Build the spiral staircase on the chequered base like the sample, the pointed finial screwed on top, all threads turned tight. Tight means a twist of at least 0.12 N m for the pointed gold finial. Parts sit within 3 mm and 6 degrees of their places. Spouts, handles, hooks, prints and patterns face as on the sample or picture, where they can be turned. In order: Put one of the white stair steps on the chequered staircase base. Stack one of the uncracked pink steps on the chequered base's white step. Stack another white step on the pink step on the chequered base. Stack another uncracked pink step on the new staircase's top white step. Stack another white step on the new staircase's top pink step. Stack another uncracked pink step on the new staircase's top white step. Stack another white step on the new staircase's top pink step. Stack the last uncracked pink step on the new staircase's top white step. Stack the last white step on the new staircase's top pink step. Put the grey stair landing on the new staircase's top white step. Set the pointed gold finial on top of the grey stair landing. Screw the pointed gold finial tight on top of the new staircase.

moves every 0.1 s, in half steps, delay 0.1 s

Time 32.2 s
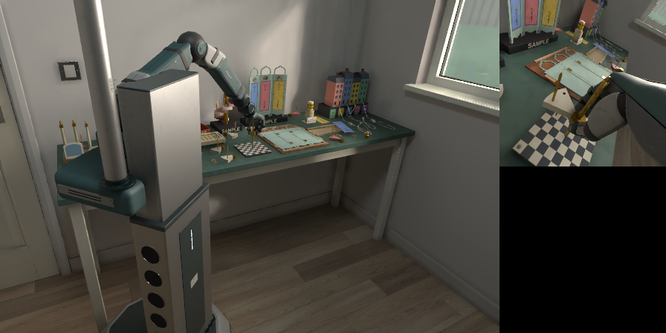C527 R513644634485595527584498553018t514528624i521561625m504562626e459540546

R500500500502502502500t503517495
Rt503516496
R500500500502502500500
hold
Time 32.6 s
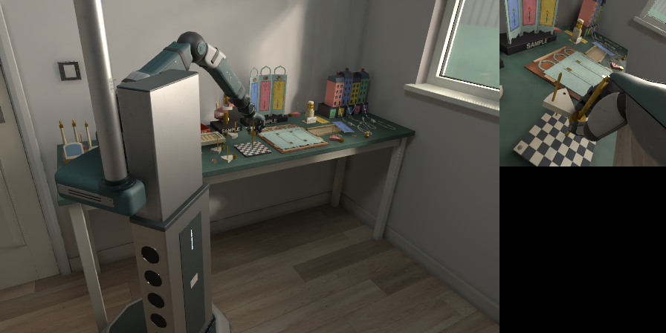C527 R513645634485595528585498552018t515528624i521561625m504562626e459540546

hold
hold
R498504500
R498508500
R500510500
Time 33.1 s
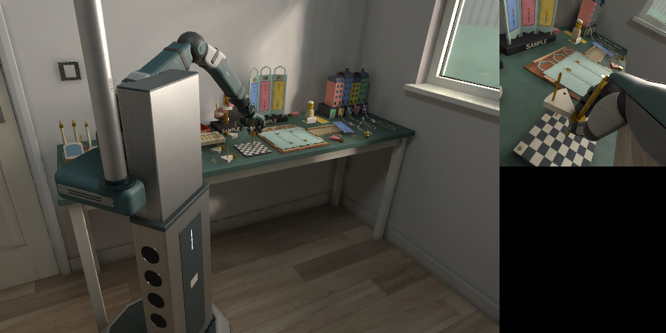C527 R513645634485595529586498552018t515528625i521561625m504562626e459540546

R500510500t502518494i499487495m501494497
R498508500t502516495i499489496m501495498
R498508500
hold
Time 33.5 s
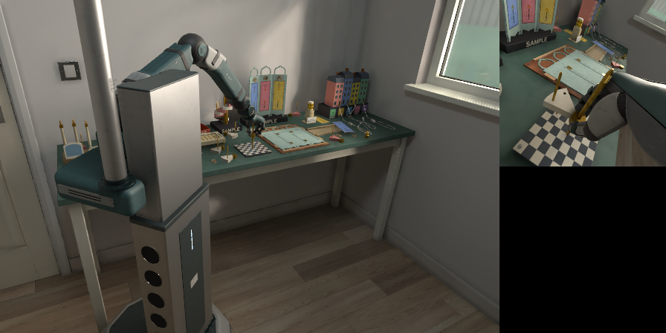C527 R513647634485595529586498552018t515528624i521561625m504562626e459541547

Rt502518495i499487496m500494498
R500500500t502520494i499486495m500493497
Rt502522493i499484494m500492497
R500502500t501515496i500489496m500495498
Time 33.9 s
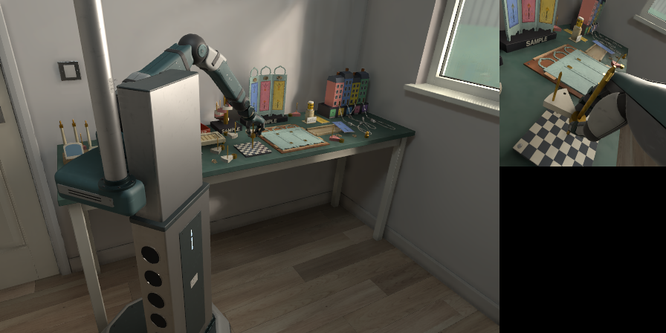C527 R513648634485595529586498552018t515528624i520561625m504562626e459542547

R500510500
R500518500498498500500
R498526500
R498532502
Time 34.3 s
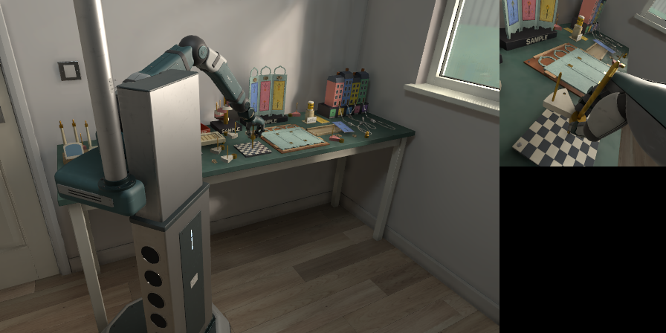C527 R513650634485595528585498552018t514528624i521561625m504562626e460543548

R498534500t502517496i499488496m501494498
R498536500t502519494i499487495m501493497
R498532500500498498500t503521493i499485494
R500526500t503522493m500492497
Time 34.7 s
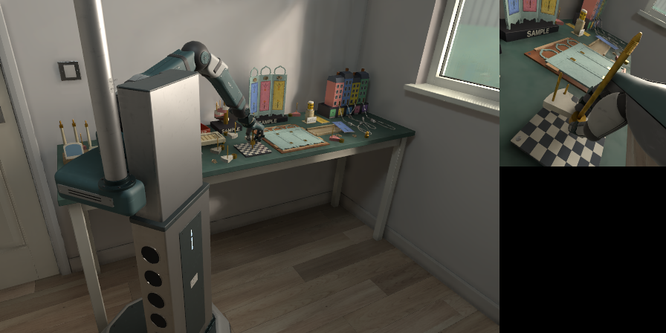C527 R513657634485595528585498553018t514528624i521561625m504562626e461548549

R500518500
R500514500t502519494i499487495m500494497
Rt502515496i499489496m500495498
R498502500
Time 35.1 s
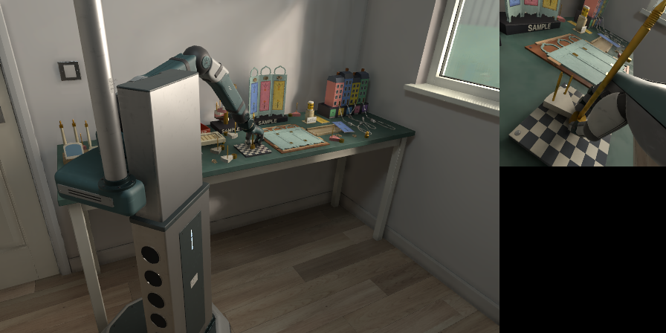C527 R513662634485595528585498553018t515529624i521561625m504562625e462551551

Rt502518495i500487496m501494498
Rt502517495i500488496
R500500500t502519494i500487495
hold
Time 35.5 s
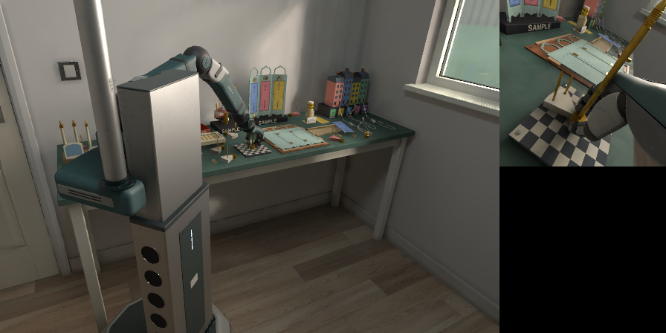C527 R513662634485595528585498553018t515529624i521561625m504562626e462551551

hold
Ri499487495
Rt502516496i499489496m500495498
Rt501507498i500495498m500498499
Rt500499500i500501500m500501500
Rt500497500i500503500m500503500
Rt500496500i500504500m500505500
Rt500487499i500515500m500516499
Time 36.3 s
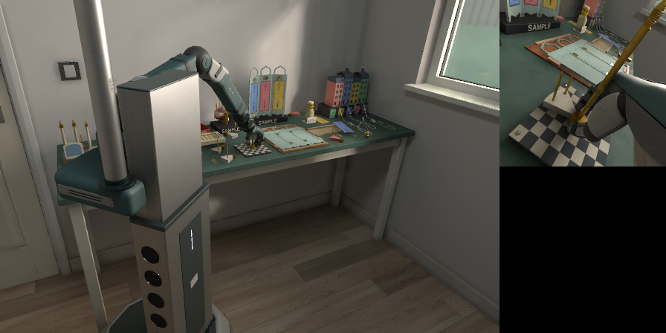C527 R513662634485595528585498553023t515526624i521563625m505564626e462551551

Rt500484500i500519501m500518500
Rt500488500i500515501
Ri500507500
hold
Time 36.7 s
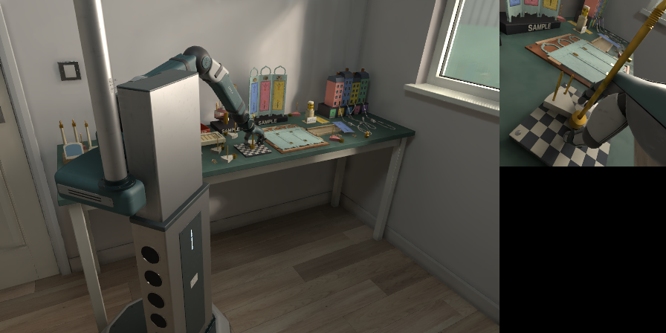C527 R513662634485595528585498553055t514512624i521581626m505582626e462551551

Rt501500500
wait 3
R500480500
R500458498
R500438498
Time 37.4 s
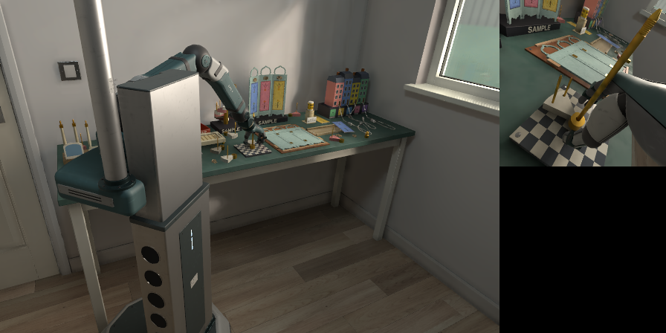C527 R513659634485595528585498553056t515511624i521582625m505583626e462550550

R500424500t500505500i500495500m500495500
R500410500
R498400498t500503500i500498500m500499500
R489396489t500510499i499494499m500497499
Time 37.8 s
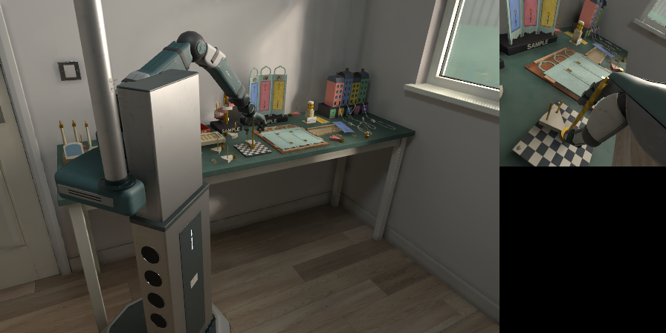C527 R513641634486595528585497553048t515515624i521578625m505579626e459539546

R480398482t500504500i500497500
R473402473500500502500t500511499i500492499m500494499
R468414464t500496500i500502500m499500500
R454460448500502502500i500503500
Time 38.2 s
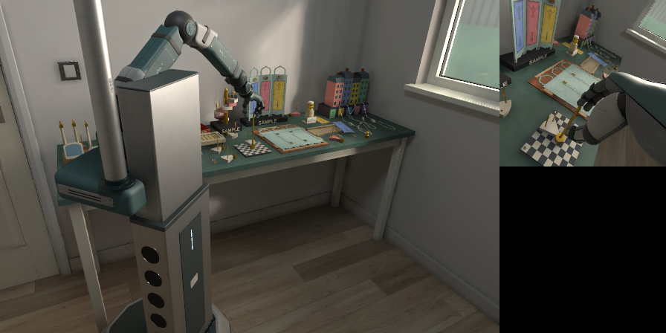C527 R509619629485595528585497553037t515523624i521574625m505575625e452524537

R439506434502502504500m500502501
R434536430
R436548430500500502500
R439550432500502504500
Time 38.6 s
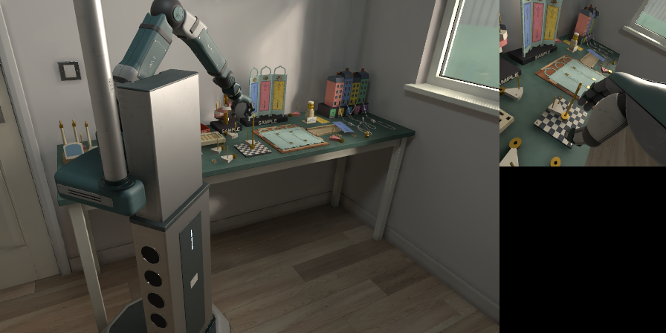C527 R496621614484594529585498552046t515517624i521577625m504577626e445514529

R443548435502502504500
R450542444
R461534453500500502500
R470526464
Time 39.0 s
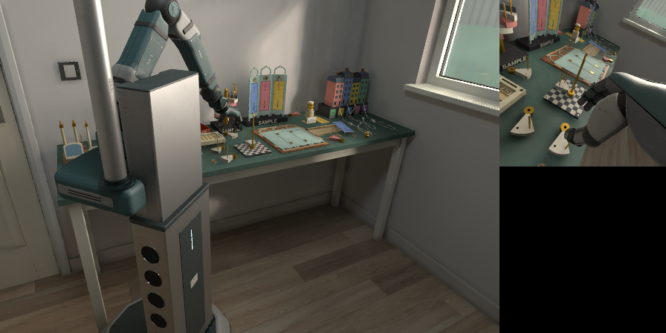C527 R485631601483594531586499551046t515516624i521577625m504577626e442511526

R479520475500500502500
R489510489
hold
R500500500
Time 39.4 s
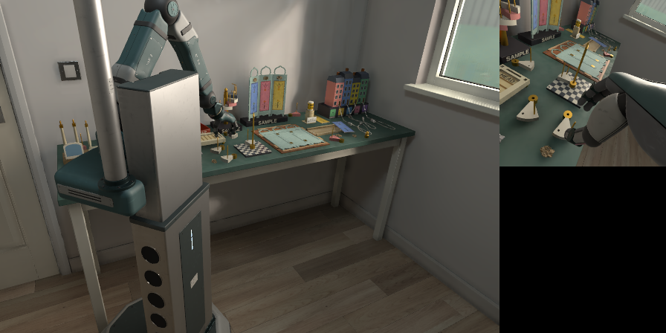C527 R481634596482594530586500551046t515516624i521577625m504577626e442510525

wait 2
B499500504
B497500512
B494500522
R500500500 B492500530
